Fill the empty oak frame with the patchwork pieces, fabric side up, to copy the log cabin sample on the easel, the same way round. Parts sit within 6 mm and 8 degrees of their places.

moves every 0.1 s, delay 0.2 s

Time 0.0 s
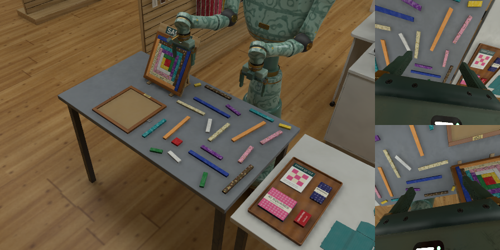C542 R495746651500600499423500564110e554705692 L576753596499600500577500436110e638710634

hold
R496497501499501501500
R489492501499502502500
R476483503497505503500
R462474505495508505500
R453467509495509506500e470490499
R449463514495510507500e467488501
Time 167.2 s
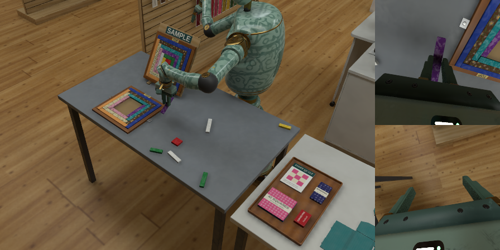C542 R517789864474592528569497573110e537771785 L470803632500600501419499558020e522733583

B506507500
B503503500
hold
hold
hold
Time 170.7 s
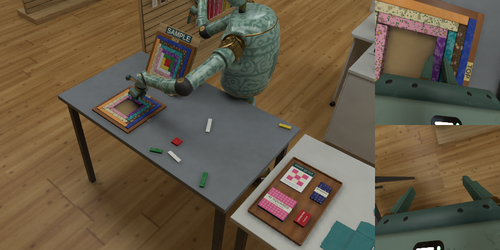C542 R511789861474592528569497573110e530771781 L422818662465588531566500575020e495751601

L502501500
L500500499500500500510
L500500499500500500509
hold
hold
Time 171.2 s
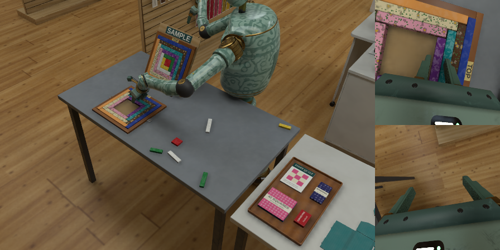C542 R511789861474592528569497573110e530771781 L423819663462587533566500575030e497752599

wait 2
L501492499
L505484498
L518479492
L533478485500500500509
L546484480
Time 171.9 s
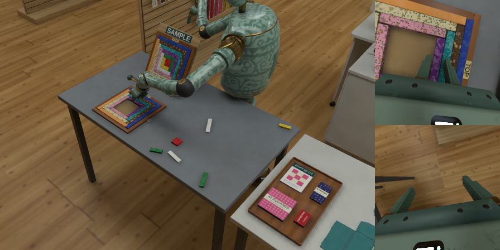C542 R511789861474592528569497573110e530772781 L425815662462586533566500575029e499748595

L554491478
L558497477
L559500478
L559500478
L560500478
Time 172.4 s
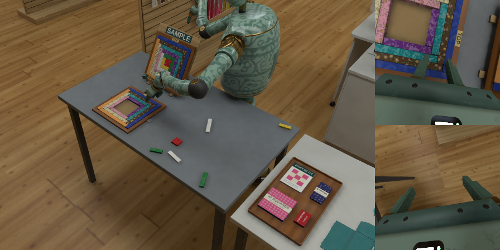C542 R511789861474592528569497573110e530771781 L449809652462586533566500575038e514739581

L560500478501506499500
L556500480501511499500
L541500485500512500500e527475495
L527501490500511500500
L520501492500510499500
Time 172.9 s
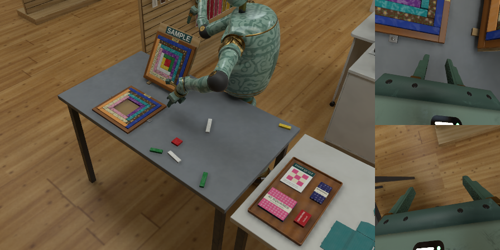C542 R511789861474592528569497573110e530771781 L482809639465586537573500568038e537718571

L518501492500510499500
L517500493500510500500e493474507
L517499492500510500500e480464514
L522500491500513500500e472461520
L530500488500517500500
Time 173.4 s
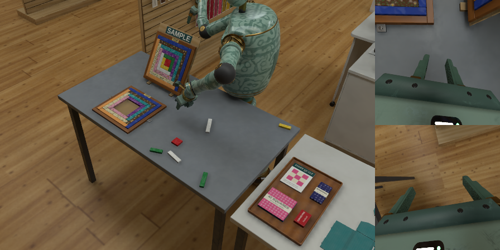C542 R511789861474592528569497573110e530771781 L493809634473586543585500553038e536706574

L536500486501520499500
L540500481500523499500
L548501474500527499500
L550502469500529499500
L546505467500528499500
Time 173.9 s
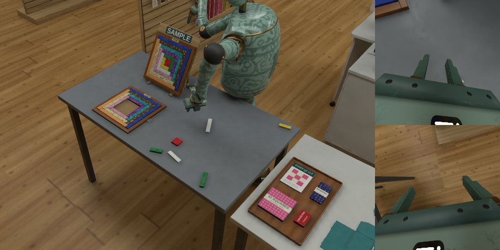C542 R511789861474592528569497573110e530771781 L508809628487586549597500524038e528693582

L534508471500521500500
L520510480500512500500
L510509489499505499500e506509493
Le503504497
hold
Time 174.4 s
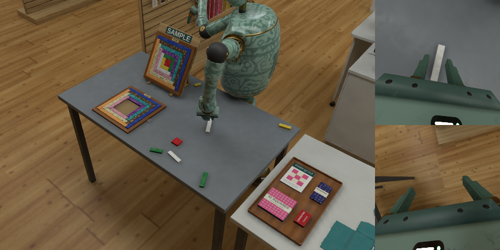C542 R511789861474592528569497573110e530771781 L528812613508586551598501482038e531693580

L501500500500500500500
hold
L500500500
L500503500
L500508500
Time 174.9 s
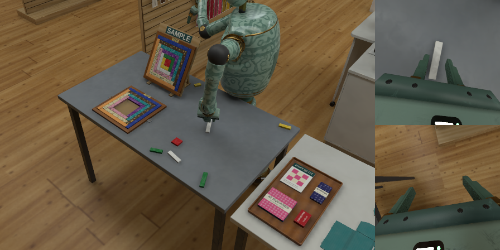C542 R511789861474592528569497573110e530771781 L529813612510586550598500481038e532694579

L500512500
L500515499e503516492
L501515500e505516492
L501512500e503513494
L500507500e502508496
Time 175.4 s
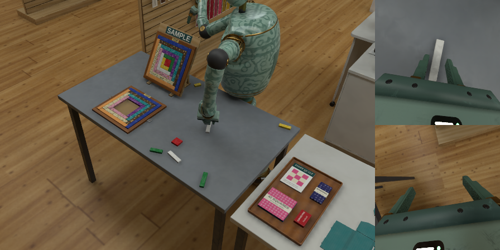C542 R511789861474592528569497573110e530771781 L529819612510586550598500481038e533701576

L500504500
hold
hold
L500500500500500500473
hold
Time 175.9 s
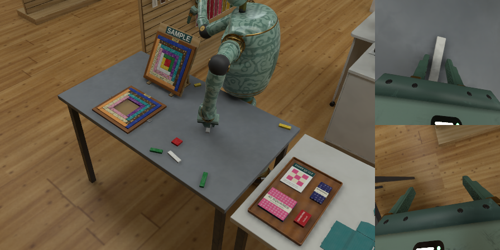C542 R511789861474592528569497573110e531771781 L529822612510586550598500481038e533704575

hold
hold
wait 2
L500491500
L498483501e510484503
L490476508500497500500e514480504
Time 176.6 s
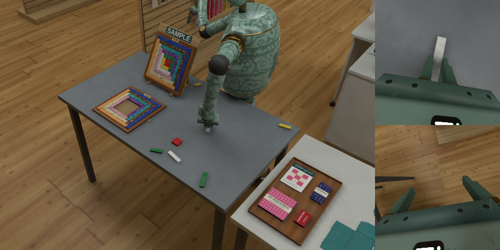C542 R511789861474592528569497573110e531771781 L529822612510586550598500481020e533704575

L479472517500492500500
L465477526500482501500
L455487532500471501500
L451494532500466501500
L449498531500465501500
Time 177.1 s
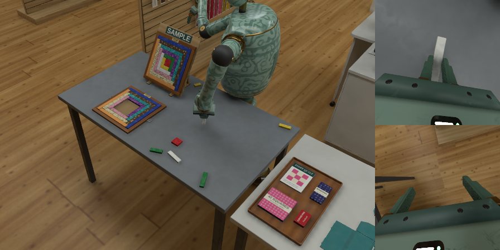C542 R511789861474592528569497573110e530771781 L520810619502587550600500495020e536694578

L448500530500464501500
L447500529500464501500
L447499526499465501500e473525502
L449499524499466500500e477533499
L462499517500474500500e489538495
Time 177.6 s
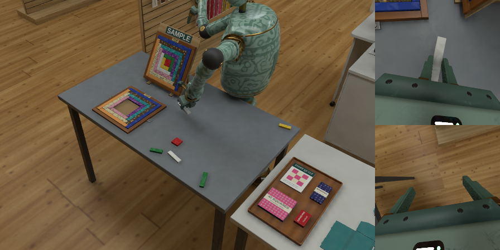C542 R511789861474592528569497573110e530771781 L489809637469587539578500562020e522702580

L475500510500483501500e500538491
L480500507500487501500e506542489
L481500506500487500500e519566486
L481500505500487500500e528586490
L478500506500485500500e523596506
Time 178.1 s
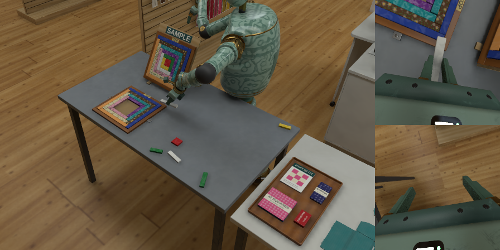C542 R511789861474592528569497573110e530771781 L473809644458587525550500586020e520719577

L469501509500479499500e506599529
L460500515500475499500e484584546
L452500516499471500500e466560555
L446499515499468500500e458542561
L444499514500467500500e456528564
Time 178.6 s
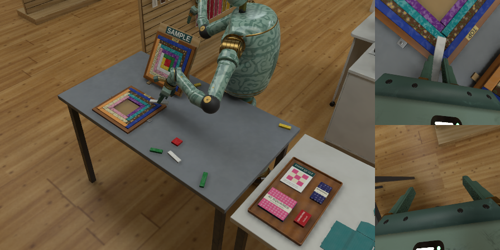C542 R511789861474592528569497573110e530771781 L454809649453588507512499599020e521772591

L444498512500466501500e457515565
L444499509500466501500
L444500507500466501500
L448502506500469501500
L453505504499474501500
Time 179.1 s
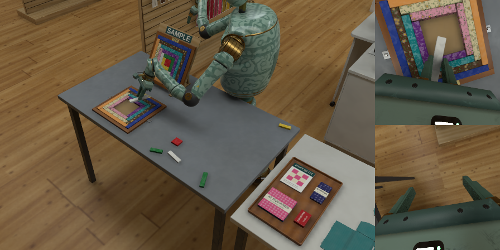C542 R511789861474592528569497573110e530772781 L424809656460589479451499587020e498778626

L465507501499483501500
L478507500500492502500
L488506499
hold
hold
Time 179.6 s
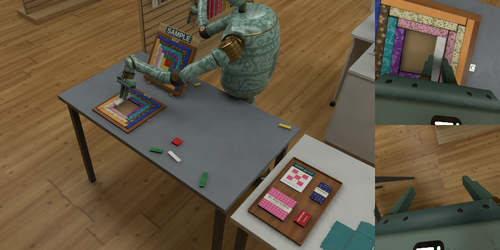C542 R511789861474592528569497573110e530772781 L405813657470590467425499566020e486766644

hold
hold
L500505498
L500511498
L500510500
